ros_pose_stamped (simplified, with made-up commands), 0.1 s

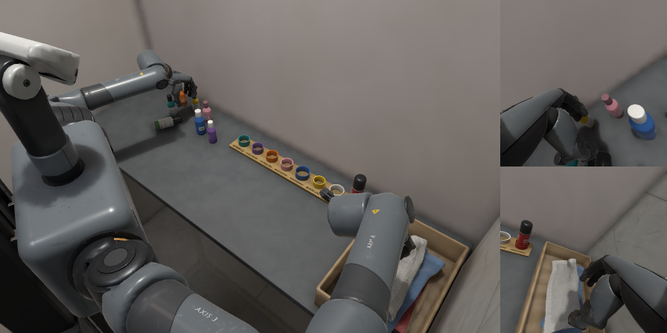R 567 -259 207, -1 -2 -100, 99 -11 -1, 58, tips 17 9 124, 27 84 125, 6 84 125, -16 84 121. L 431 624 104, -1 1 -100, -90 -44 1, 52, tips 17 -12 124, 27 -80 125, 6 -81 125, -16 -81 121. Base. Camera 150 -534 933, 29 63 -72, 89 -46 -4
right_pose: {position: {x: 0.5674, y: -0.2594, z: 0.2068}, orientation: {x: 0.745, y: 0.667, z: -0.010, w: 0.005}}
right_gripper: {position: 0.0578}
right_thumb: {thumb_x: 0.0167, thumb_y: 0.0094, thumb_z: 0.1241}
right_index: {index_x: 0.0269, index_y: 0.0835, index_z: 0.1250}
right_middle: {middle_x: 0.0056, middle_y: 0.0839, middle_z: 0.1248}
right_ring: {ring_x: -0.0159, ring_y: 0.0839, ring_z: 0.1213}
left_pose: {position: {x: 0.4308, y: 0.6241, z: 0.1042}, orientation: {x: 0.849, y: -0.529, z: -0.005, w: 0.000}}
left_gripper: {position: 0.0517}
left_thumb: {thumb_x: 0.0169, thumb_y: -0.0124, thumb_z: 0.1238}
left_index: {index_x: 0.0266, index_y: -0.0803, index_z: 0.1250}
left_middle: {middle_x: 0.0056, middle_y: -0.0809, middle_z: 0.1248}
left_ring: {ring_x: -0.0156, ring_y: -0.0811, ring_z: 0.1210}
base: {forward: 0.0000, left: 0.0000, turn_left: 0.000}

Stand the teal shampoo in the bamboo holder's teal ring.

right_pose: {position: {x: 0.5674, y: -0.2593, z: 0.2067}, orientation: {x: 0.745, y: 0.667, z: -0.010, w: 0.005}}
right_gripper: {position: 0.0580}
right_thumb: {thumb_x: 0.0168, thumb_y: 0.0099, thumb_z: 0.1241}
right_index: {index_x: 0.0269, index_y: 0.0834, index_z: 0.1250}
right_middle: {middle_x: 0.0056, middle_y: 0.0837, middle_z: 0.1248}
right_ring: {ring_x: -0.0159, ring_y: 0.0838, ring_z: 0.1213}
left_pose: {position: {x: 0.4300, y: 0.6239, z: 0.1111}, orientation: {x: 0.849, y: -0.529, z: -0.005, w: 0.000}}
left_gripper: {position: 0.0470}
left_thumb: {thumb_x: 0.0169, thumb_y: -0.0154, thumb_z: 0.1238}
left_index: {index_x: 0.0266, index_y: -0.0793, index_z: 0.1250}
left_middle: {middle_x: 0.0056, middle_y: -0.0799, middle_z: 0.1248}
left_ring: {ring_x: -0.0157, ring_y: -0.0761, ring_z: 0.1210}
